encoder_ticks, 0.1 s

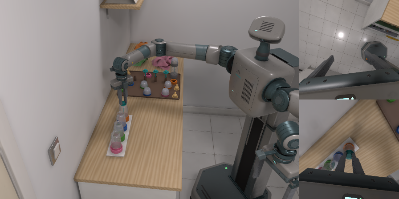R joints 88 45 -86 80 -92 92 -71, 695 -360 146, 0 0 -100, -97 -26 0, 22. L joints 10 104 1 115 108 -94 24, 406 547 292, 0 0 -100, 0 -100 0, 128. Torso joints 741. Base. Camera 1032 979 1111, -29 -77 -57, -94 35 1
3045,2564,1072,2953,998,3095,1240,22,2165,3232,2060,3351,3271,973,2322,128,741,0,0,2048

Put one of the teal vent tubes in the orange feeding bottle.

3044,2564,1071,2950,997,3094,1238,19,2165,3232,2060,3351,3271,973,2322,128,741,0,0,2048
